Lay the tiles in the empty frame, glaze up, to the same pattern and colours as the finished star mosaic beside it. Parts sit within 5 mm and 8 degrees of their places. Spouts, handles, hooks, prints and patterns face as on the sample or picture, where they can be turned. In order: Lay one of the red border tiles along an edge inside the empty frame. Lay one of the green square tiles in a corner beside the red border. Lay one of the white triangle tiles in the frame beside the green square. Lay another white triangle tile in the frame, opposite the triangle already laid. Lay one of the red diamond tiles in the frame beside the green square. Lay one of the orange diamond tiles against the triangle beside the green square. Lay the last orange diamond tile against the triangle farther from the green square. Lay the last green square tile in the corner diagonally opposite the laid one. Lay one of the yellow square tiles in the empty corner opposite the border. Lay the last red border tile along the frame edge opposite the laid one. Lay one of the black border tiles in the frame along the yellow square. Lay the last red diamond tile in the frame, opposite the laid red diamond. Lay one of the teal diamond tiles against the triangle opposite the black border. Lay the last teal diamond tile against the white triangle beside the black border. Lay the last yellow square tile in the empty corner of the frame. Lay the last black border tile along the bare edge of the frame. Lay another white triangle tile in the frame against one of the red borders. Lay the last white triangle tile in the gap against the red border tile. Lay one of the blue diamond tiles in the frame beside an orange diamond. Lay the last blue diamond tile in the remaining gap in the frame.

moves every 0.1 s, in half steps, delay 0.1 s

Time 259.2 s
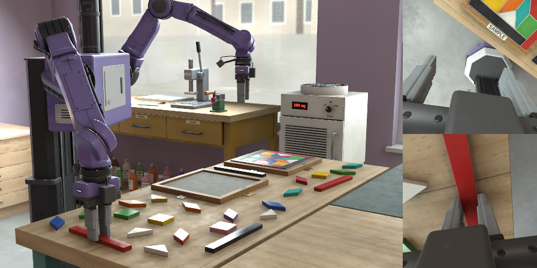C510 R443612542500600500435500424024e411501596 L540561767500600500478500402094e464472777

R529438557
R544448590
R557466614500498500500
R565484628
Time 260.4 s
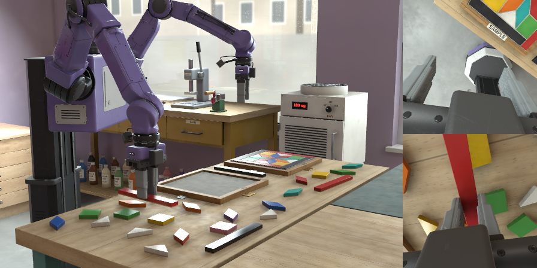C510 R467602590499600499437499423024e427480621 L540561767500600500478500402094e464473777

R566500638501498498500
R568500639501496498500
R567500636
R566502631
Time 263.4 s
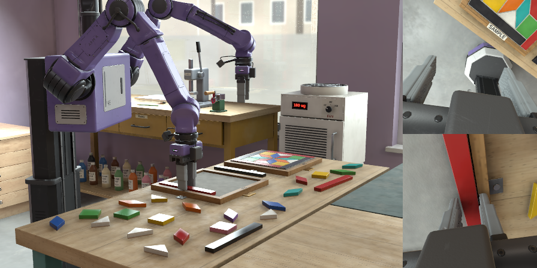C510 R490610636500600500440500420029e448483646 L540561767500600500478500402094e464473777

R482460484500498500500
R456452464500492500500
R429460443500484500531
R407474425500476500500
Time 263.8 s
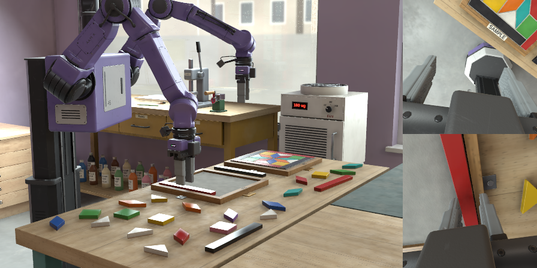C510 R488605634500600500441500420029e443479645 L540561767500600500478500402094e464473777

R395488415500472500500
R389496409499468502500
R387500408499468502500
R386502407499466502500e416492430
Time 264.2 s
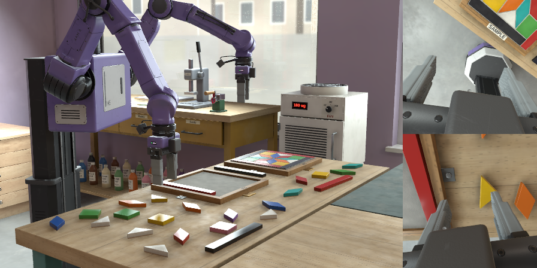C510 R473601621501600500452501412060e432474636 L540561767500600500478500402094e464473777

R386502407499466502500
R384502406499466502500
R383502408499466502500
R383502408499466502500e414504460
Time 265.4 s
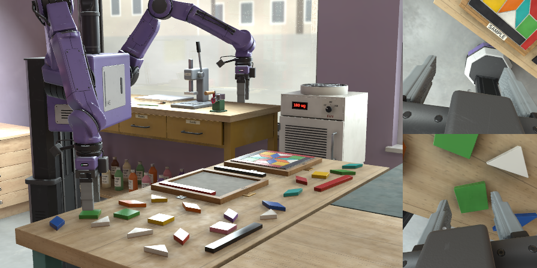C510 R430607586500600501498501400060e406478615 L540561767500600500478500402094e464472777

hold
hold
hold
R500516500
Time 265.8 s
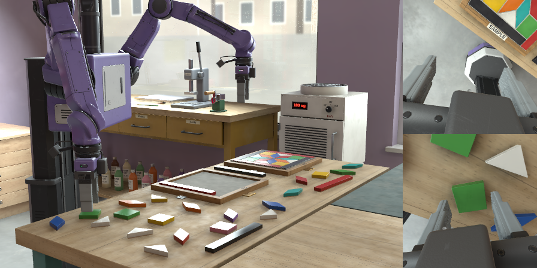C510 R430608585500600500499500400060e406478615 L540561767500600500478500402094e464472777

R500528500
R500534500
R498530499498500499500
hold
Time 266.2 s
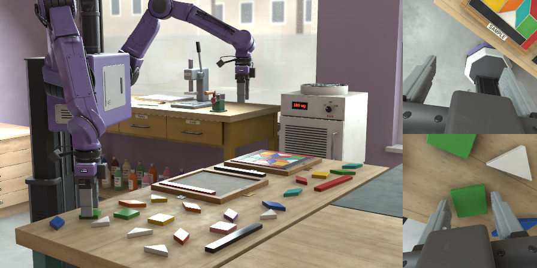C510 R430612585500600500499500400060e408480613 L540561767500600500478500402094e464472777

R499510502
hold
R499500502500500500483
hold
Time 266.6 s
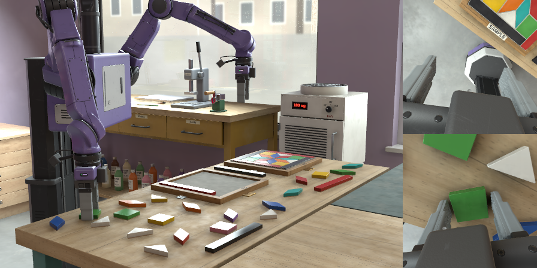C510 R430613585500600500499500400060e409481611 L540561767500600500478500402094e464472777

R500500500
hold
hold
R500500500500500500495
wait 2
R500482500
R502462504e491476527
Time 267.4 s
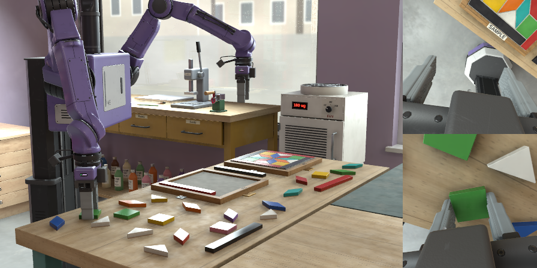C510 R430613585500600500499500400047e409481611 L540561767500600500478500402094e464472777

R516442519500494500500e499458551
R534432540500486500500e514452569
R558442566500474500500e529456571
R575462588500466500500
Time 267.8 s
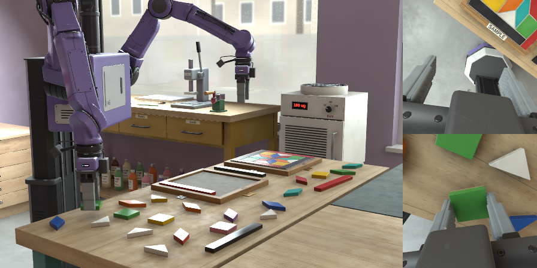C510 R431606587500600500502500400047e409476617 L540561767500600500478500402094e464472777

R588482602502460501500
R592494607502458501500
R593498608503458499500
R594500611501458498500
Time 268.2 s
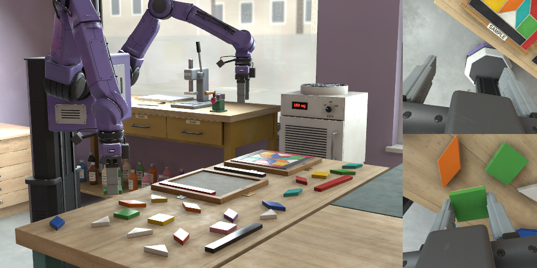C510 R444602601500600499521499402047e416472627 L540561767500600500478500402094e464472777

R596500612501458498500
R596500612501456498500
R598500613501456498500
R598500613501456498500
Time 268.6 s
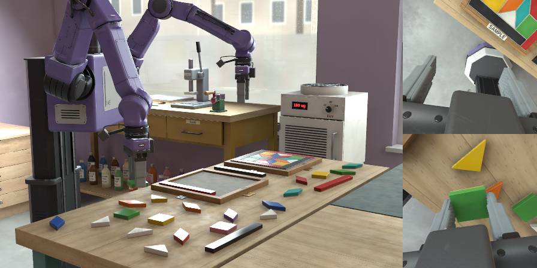C510 R458602618500600499542499409047e425471635 L540561767500600500478500402094e464472777

R598500613503458499500
R597500610503458499500
R593504605503458499500
R586512597501458498500
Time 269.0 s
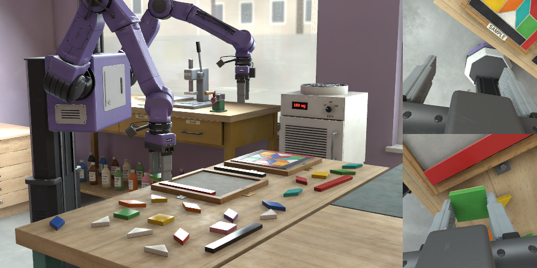C510 R473602635499600499562500421047e434473642 L540561767500600500478500402094e464472777

R567524578501462498500
R550530556501468498500
R529524534
R516514517
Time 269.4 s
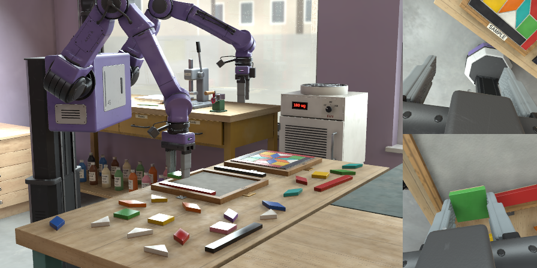C510 R484605648500600499577500436047e442477647 L540561767500600500478500402094e464472777

R506506506501496498500
hold
hold
hold
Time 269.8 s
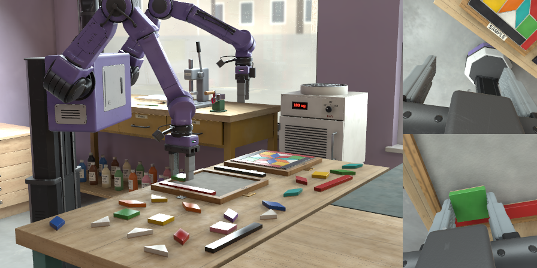C510 R486606650500600500580500440047e444479648 L540561767500600500478500402094e464472777

R500506500
R501512498
R501518498
R501522498
R500520500
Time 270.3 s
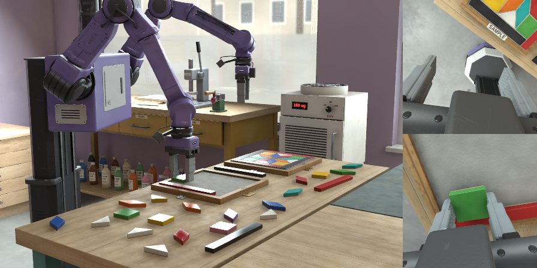C510 R486608650500600500580500440047e445480648 L540561767500600500478500402094e464472777

R500516500
hold
hold
R499502502
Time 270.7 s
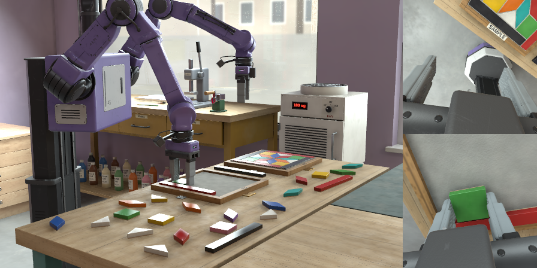C510 R486611650500600500580500440047e447481648 L540561767500600500478500402094e464472777

hold
hold
R500500500
R500500500500500500510
R500500500500500500505
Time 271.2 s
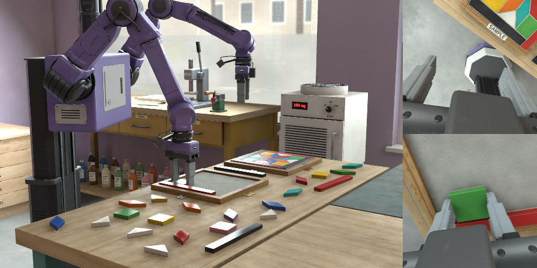C510 R486611651500600500580500440049e447482648 L540561767500600500478500402094e464472777

R500496500
R498480499
R495462492
R482450468
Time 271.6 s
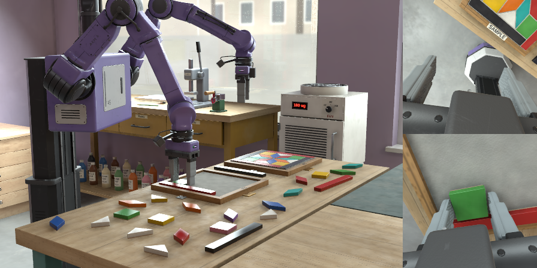C510 R486610650500600500580500440052e447481648 L540561767500600500478500402094e464472777

R465448439500498500492
R448460408500496500500
R436478386
R430490373500494500500
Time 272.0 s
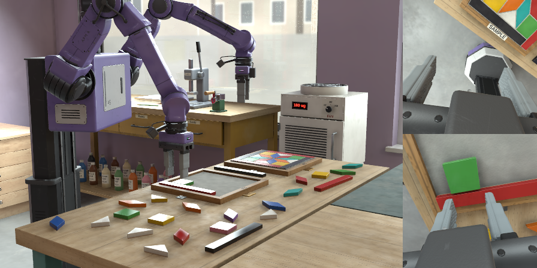C510 R481602641501600500580499440044e439476643 L540561767500600500478500402094e464472777

R426498368499494502500
R424500367499492502500
R422502366
R422502366499494502500
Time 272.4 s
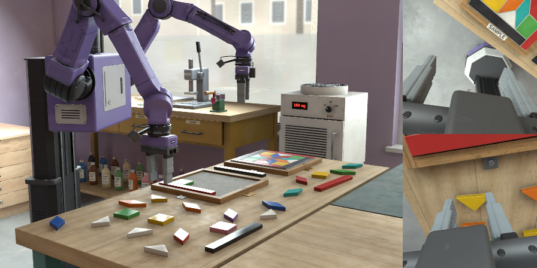C510 R470601621501600500582500443044e428475630 L540561767500600500478500402094e464472777

R423502364499494502500
R423502364499494502500
R424502363499494502500e430520446
R423502364497494501500e446518458
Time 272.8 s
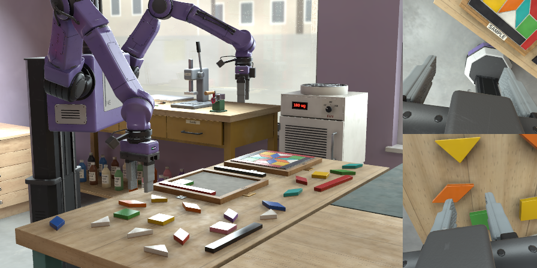C510 R459602600500600501584500446044e416477619 L540561767500600500478500402094e464472777

R423502364497492501500e465518469
R428508372e485518475
R434518381497494501500e502524473
R448530408499494502500e509530470
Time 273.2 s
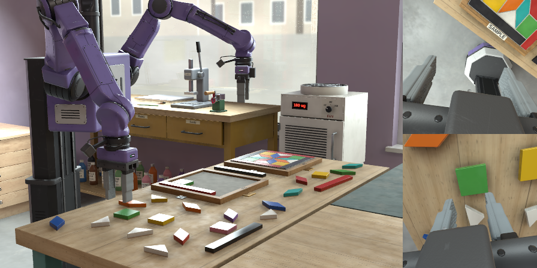C510 R448602580500600501586500449044e409480613 L540561767500600500478500402094e464472777

R465536434e509532470
R478530463e506524478
R490518482498498499500e505514489
Re502504497
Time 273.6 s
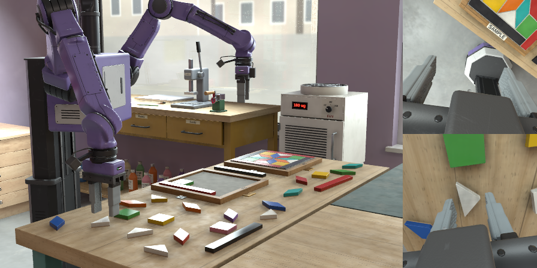C510 R442607570500600501587501451044e410485608 L540561767500600500478500402094e464472777

hold
hold
hold
R500514500
R500528500
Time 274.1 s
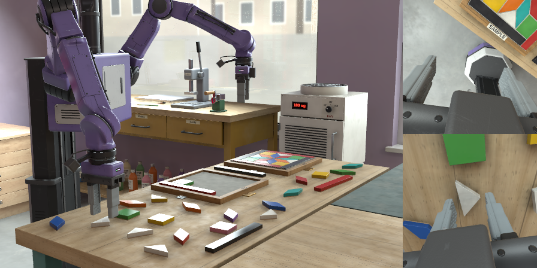C510 R442608569500600500587500451044e410485607 L540561767500600500478500402094e464472777

R500534500
R500530500
hold
hold
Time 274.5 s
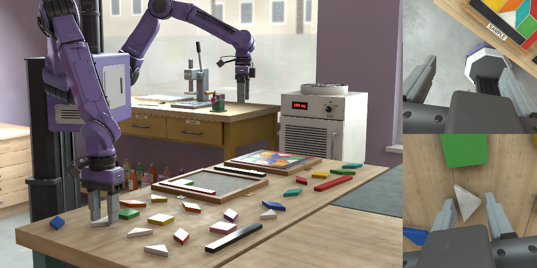C510 R442612569500600500587500451044e411488605 L540561767500600500478500402094e464472777

hold
R500500500500500500483
hold
R500500500
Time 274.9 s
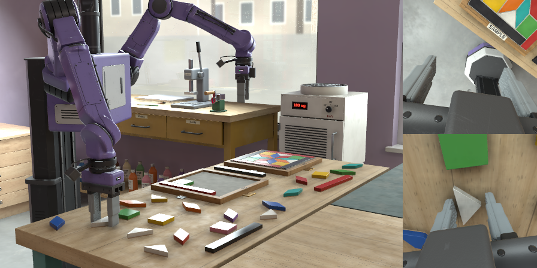C510 R442613569500600500587500451040e412488605 L540561767500600500478500402094e464472777

hold
hold
R500500500500500500495
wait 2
R499480502
R503460507
R516440528500502500500
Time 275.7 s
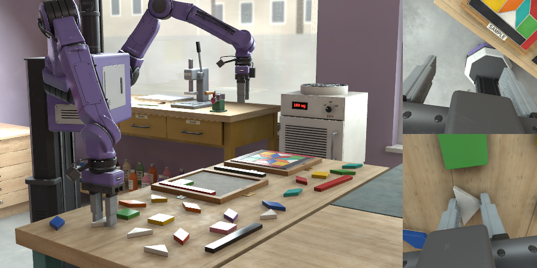C510 R442613569500600500587500451031e411488605 L540561767500600500478500402094e464472777

R531432554
R549444588500504500500
R563464613
R571484630502506501500
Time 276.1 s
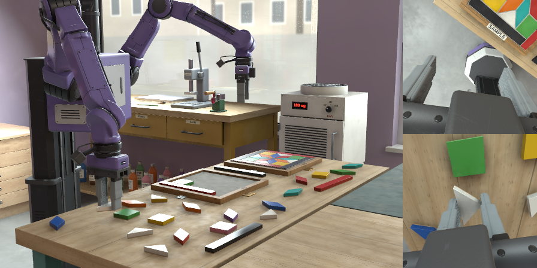C510 R445604575501600500587499450031e412481612 L540561767500600500478500402094e464472777

R574496636
R577500640502506501500
R575500642
R575500642500506500500
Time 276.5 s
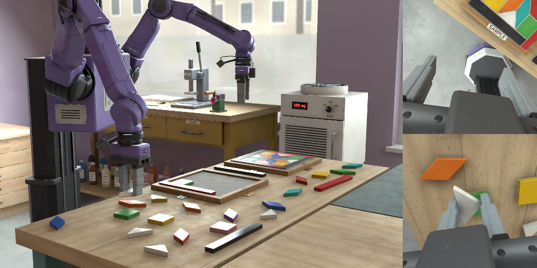C510 R457602595500600500585500448031e421476623 L540561767500600500478500402094e464472777

R575500642501506498500
R575500642501506498500
R577500643503506499500
R577500643503506499500
